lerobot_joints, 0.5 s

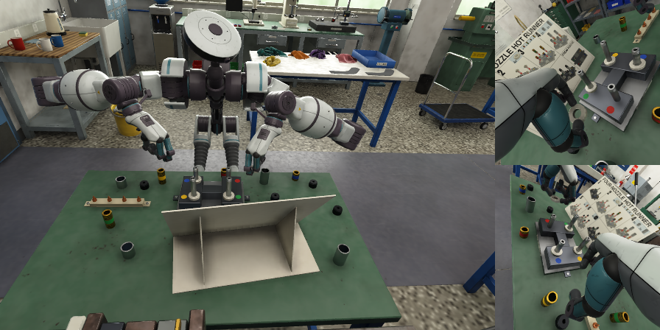R joints 131 71 -75 131 96 -67 12, 589 -192 143, 0 0 -100, 65 76 0, 31, tips 24 23 135, 24 93 137, 9 55 93. L joints 104 55 -45 131 72 -88 36, 631 153 121, 1 0 -100, -87 50 -1, 18, tips 25 -31 133, 25 -84 135, 8 -55 82. Torso joints 249. Base. Camera 1422 32 717, -81 9 -58, 7 100 6
{"right_j1.pos": 131.4, "right_j2.pos": 71.0, "right_j3.pos": -75.1, "right_j4.pos": 130.5, "right_j5.pos": 95.6, "right_j6.pos": -66.7, "right_j7.pos": 12.1, "right_grip.pos": 26, "right_thumb_x.pos": 24.1, "right_thumb_y.pos": 22.5, "right_thumb_z.pos": 135.4, "right_index_x.pos": 24.0, "right_index_y.pos": 93.4, "right_index_z.pos": 137.1, "right_middle_x.pos": 8.9, "right_middle_y.pos": 54.6, "right_middle_z.pos": 92.7, "left_j1.pos": 103.5, "left_j2.pos": 55.3, "left_j3.pos": -45.5, "left_j4.pos": 131.1, "left_j5.pos": 71.7, "left_j6.pos": -87.7, "left_j7.pos": 36.4, "left_grip.pos": 15, "left_thumb_x.pos": 24.6, "left_thumb_y.pos": -31.0, "left_thumb_z.pos": 133.4, "left_index_x.pos": 25.5, "left_index_y.pos": -83.9, "left_index_z.pos": 135.2, "left_middle_x.pos": 8.4, "left_middle_y.pos": -54.6, "left_middle_z.pos": 81.6, "t1.pos": 248.8, "forward.pos": 0.0, "left.pos": 0.0, "turn_left.pos": 0.0}

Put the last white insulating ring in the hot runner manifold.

{"right_j1.pos": 131.4, "right_j2.pos": 70.8, "right_j3.pos": -75.2, "right_j4.pos": 130.5, "right_j5.pos": 95.4, "right_j6.pos": -66.7, "right_j7.pos": 12.4, "right_grip.pos": 26, "right_thumb_x.pos": 24.2, "right_thumb_y.pos": 22.0, "right_thumb_z.pos": 134.9, "right_index_x.pos": 23.7, "right_index_y.pos": 94.0, "right_index_z.pos": 137.0, "right_middle_x.pos": 9.1, "right_middle_y.pos": 54.7, "right_middle_z.pos": 93.0, "left_j1.pos": 107.9, "left_j2.pos": 44.4, "left_j3.pos": -50.3, "left_j4.pos": 133.2, "left_j5.pos": 67.2, "left_j6.pos": -94.1, "left_j7.pos": 46.8, "left_grip.pos": 2, "left_thumb_x.pos": 24.6, "left_thumb_y.pos": -33.6, "left_thumb_z.pos": 132.0, "left_index_x.pos": 26.2, "left_index_y.pos": -80.2, "left_index_z.pos": 134.1, "left_middle_x.pos": 8.4, "left_middle_y.pos": -54.2, "left_middle_z.pos": 81.8, "t1.pos": 249.8, "forward.pos": -0.1, "left.pos": 0.1, "turn_left.pos": 0.0}
